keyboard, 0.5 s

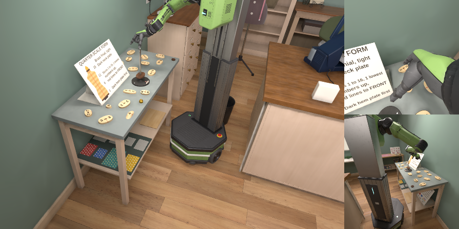R -221 805 1748, -43 79 -42, -61 9 79, 71, tips 15 -12 123, 15 104 124, 6 43 74, -10 40 66. Base. Camera 1811, 4 64 77, 100 -6 0

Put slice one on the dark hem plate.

> a41 f66 w88 i4 e18 l2
